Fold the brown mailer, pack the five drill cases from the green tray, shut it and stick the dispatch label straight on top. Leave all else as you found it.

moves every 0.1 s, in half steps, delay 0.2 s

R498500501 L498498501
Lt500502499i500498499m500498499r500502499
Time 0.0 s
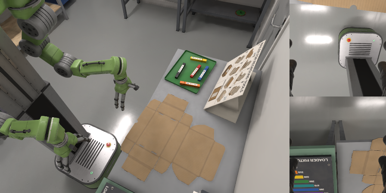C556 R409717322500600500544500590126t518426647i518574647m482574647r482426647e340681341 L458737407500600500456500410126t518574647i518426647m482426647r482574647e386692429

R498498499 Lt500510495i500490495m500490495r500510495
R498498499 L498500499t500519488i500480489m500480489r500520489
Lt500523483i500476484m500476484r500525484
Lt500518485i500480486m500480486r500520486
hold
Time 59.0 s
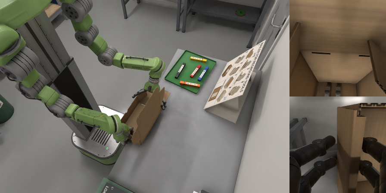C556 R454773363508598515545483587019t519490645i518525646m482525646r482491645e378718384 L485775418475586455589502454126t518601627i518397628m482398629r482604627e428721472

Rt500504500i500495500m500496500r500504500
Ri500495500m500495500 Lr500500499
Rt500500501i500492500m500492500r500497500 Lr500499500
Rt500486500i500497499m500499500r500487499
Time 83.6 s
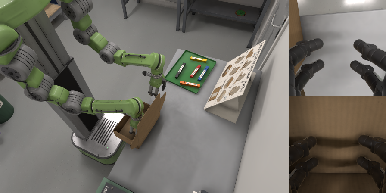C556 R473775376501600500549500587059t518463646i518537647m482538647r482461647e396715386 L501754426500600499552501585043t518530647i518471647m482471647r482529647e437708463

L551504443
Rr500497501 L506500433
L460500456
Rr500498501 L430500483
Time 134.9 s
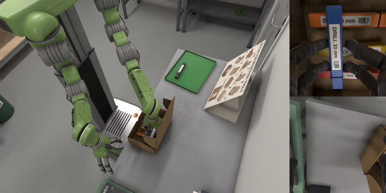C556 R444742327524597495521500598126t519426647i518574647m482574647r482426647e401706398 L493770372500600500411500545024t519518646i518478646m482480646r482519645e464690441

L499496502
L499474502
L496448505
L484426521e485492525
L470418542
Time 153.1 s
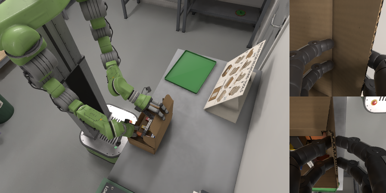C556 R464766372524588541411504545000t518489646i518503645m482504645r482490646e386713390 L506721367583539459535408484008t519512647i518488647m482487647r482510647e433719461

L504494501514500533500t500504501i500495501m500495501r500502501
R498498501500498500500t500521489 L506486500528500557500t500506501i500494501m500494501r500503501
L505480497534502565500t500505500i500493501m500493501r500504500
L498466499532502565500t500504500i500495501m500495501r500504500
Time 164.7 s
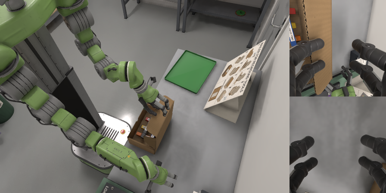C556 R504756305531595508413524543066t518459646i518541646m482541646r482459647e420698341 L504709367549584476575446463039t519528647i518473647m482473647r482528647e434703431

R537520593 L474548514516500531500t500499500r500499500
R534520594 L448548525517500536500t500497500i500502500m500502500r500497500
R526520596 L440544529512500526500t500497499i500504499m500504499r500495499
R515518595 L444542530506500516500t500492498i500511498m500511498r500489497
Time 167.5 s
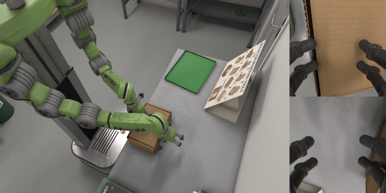C556 R518764354530595508413524542064t518459646i518539647m482540647r482459647e422704361 L478756380522597489587475456060t519537647i518461645m482462645r482538647e420715447

Ri500506500m500501500 L485494510
Ri500504500 L479496515i500487501m500487501
Ri500499500 L475504516i500494501m500495500
Ri500497500 L480524511i500499500m500499500
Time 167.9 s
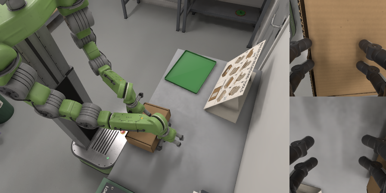C556 R517765354530595508413524543068t518459646i518543646m482541647r482459647e422704361 L477756381521597489587476457069t519537647i518452647m482452647r482538647e420715448

L492536506i500502500m500502500
Ri500498500 L504534499i500505500m500505500
L514530495i500507501m500507501
L519530493i500508501m500508501
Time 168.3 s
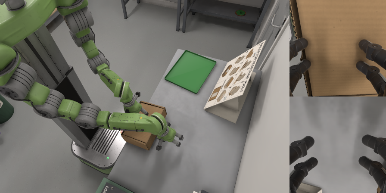C556 R517764354531595508413525543068t518459646i518542646m482541646r482459647e421704361 L473757382522597489587475457072t519537647i518450647m482450647r482538647e417715451

L516530494i500506501m500506501
L509528498i500504502m500504501
Li500507502m500506501
Li500508502m500507502
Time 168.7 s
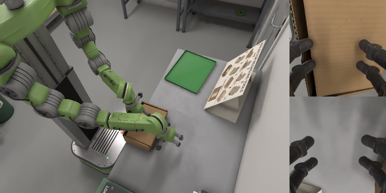C556 R517764354531595508413525543067t518459646i518542646m482541646r482459647e422704361 L476757381520597490587477456065t519537647i518456646m482457646r482538647e420715448

Li500509502m500508502
L507524498i500509502m500508502
R511504497 L504510499496498491500i500510502m500509501
R518504496 L502492501495498488500i500510502m500509501
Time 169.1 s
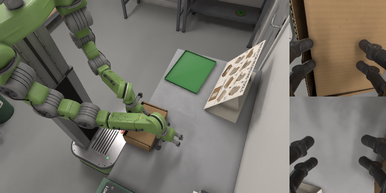C556 R516764354531595508413525543067t518459646i518542646m482541646r482459647e422704361 L476757381520597490587478456064t519537647i518457646m482458646r482538647e420715448

R519504497 L499474502493500488500i500509501m500508501
R517502498 L488460505m500503500
R513498499500498500500 L452472522496500493500i500501499m500499499
R510498501 L424496535i500497499m500496499
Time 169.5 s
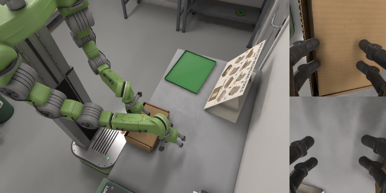C556 R520765353530595508413524543067t518459646i518542646m482541646r482459647e424703361 L476755381523597488587474457056t519537647i518466648m482465647r482538647e418715450

R506498500 L440516529i500495499
L476526512i500495499m500497500
R501500498 L496532501
Re500498500 L503530497e501514498
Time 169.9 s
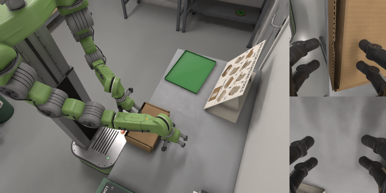C556 R522765353530595509412524542067t518459646i518542646m482541646r482459647e428700360 L465754387527595486586470458057t519538647i518465647m482463647r482538647e412715459

L515520492
L528506487501500502500
L536500483
L538500481
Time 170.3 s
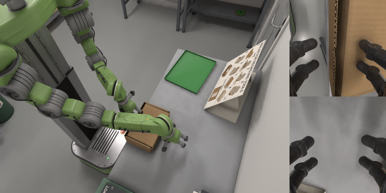C556 R523765353530595509413524542067t518459646i518542646m482541646r482459647e428700360 L467759386526596487586471458059t519538647i518463646m482463647r482538647e412717459

L540502482499500502500
L540502482501498502500
L533502484
L526502486
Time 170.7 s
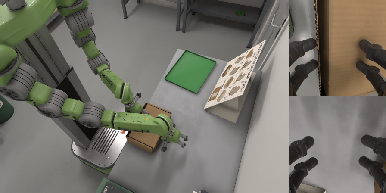C556 R523765353530595508413524542067t518459646i518542646m482541646r482459647e427700360 L475759382524596488586473458060t519538647i518462646m482461647r482538647e417717452

L514502494500500500500m500503499
hold
Li500504500m500506499
Lm500506500
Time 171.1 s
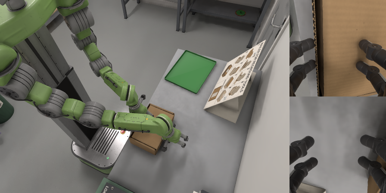C556 R523765353530595508413524542065t518459646i518540646m482540647r482459647e428700360 L481760380523597489587474458062t519538647i518460646m482459646r482538646e421716447

Rm500502500 Lm500507500
R493500504 L502500499497500495500i500505500
R488500505m500503500 L502498499496500493500m500508500
R486500506 L500498500i500506500m500508500
R486500506 Lm500508500
Ri500502501m500504500 Lm500508500
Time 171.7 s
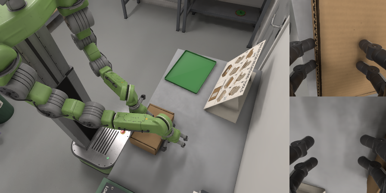C556 R522765353530595508413524542065t518459646i518540646m482540647r482459647e427701360 L481760379525596488587473458061t519538647i518460646m482459646r482538646e420717448

R490502506i500504501 Lm500509500
hold
Ri500504500m500507500
R494500498t500503500i500498499m500499500r500503500 Li500505500
R504488462t500508500i500492499m500496500r500508500 Lm500510499
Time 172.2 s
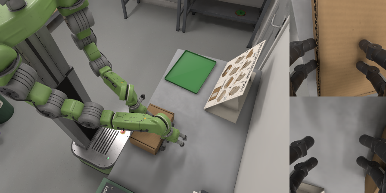C556 R521764353531595508413524542064t518459646i518539648m482538647r482459647e426701360 L481760380525596487586472458060t519538647i518462646m482461647r482538646e420717448

R509472422499502498500t500512500i500489499m500495500r500512500 L498494501i500505500
R500454402489506487500t500510500i500495500m500495500r500511500 L484468512i500501500
R479448403477510477500t500505500i500495500m500495500r500505500 L473438524501498498500t500497500i500503500m500503500r500497500
R473454401472514472500t500503500i500497500m500494500r500503500 L479428525499486502500t500491500i500505500m500498501r500492500
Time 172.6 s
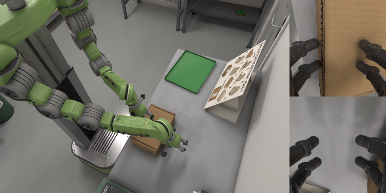C556 R523761343532595507413526543048t518468646i518532647m482534647r482467647e428699357 L481759380526596487586471458055t519537647i518466647m482468646r482538646e420717448

R481468395471514469500t500505499i500491498m500491498r500508498 L491434518496472505500t500489500m500497501r500489500
R495490389471514471500t500501500i500498500m500498500r500501500 L509452511494452509500t500494499i500505500m500497500r500495500
R504508385471514471500m500499500 L523470508492434512500t500496500i500504500m500498500r500495500
R513518385471514469500m500502501r500497501 L527480507491426516500t500496499i500505499m500507499r500496499
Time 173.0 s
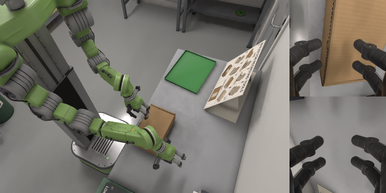C556 R519752321550586486425551543036t518474646i518526646m482527646r482474646e416706354 L478745384526596488592472472042t519529647i518470647m482468647r482530647e418713450

R514524390471516469500 L525480509491424516500t500490498i500513497m500517497r500487497
R513524398471516469500i500501500 L522478510490424514500t500501500i500501500m500504500r500499500
R512522412472514472500 L520478510490424514500t500503501m500501501
R508514448482508481500 L522478512490424514500
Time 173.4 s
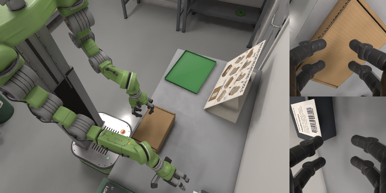C556 R523756296563569465442572537039t518472646i518527647m482528647r482472647e412711350 L483741386520598495595482524027t519522645i518478645m482476645r482522645e423706445

R502506484 L524480511490424514500i500497501
R499500502497502497500 L526480511490424514500
L522480510492428514500
L512486508495454509500
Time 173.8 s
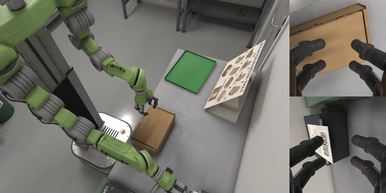C556 R524759286568558455452581533039t518472646i518528647m482528647r482472647e413712348 L488737388512599496569494572036t519526647i518474647m482474647r482526646e428699442

hold
hold
hold
hold
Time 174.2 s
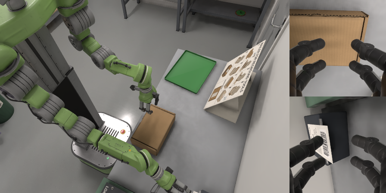C556 R524759286568558454452582532040t518472646i518528647m482528647r482472647e413712348 L491734389507600496547500588036t519526647i518474647m482474647r482526646e431694441

hold
R496498499
hold
hold
hold
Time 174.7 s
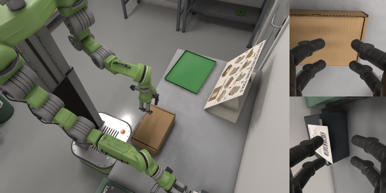C556 R524759286568558454452582532040t518472646i518528647m482528647r482472647e412712348 L490734389508600496547500588036t519526647i518474647m482474647r482526646e431694441

R514498495t500505500i500495500m500494500r500505500
R530500488 L498500501
R540500484i500495500r500505500
R537502485t500504500i500495500m500494500r500505500
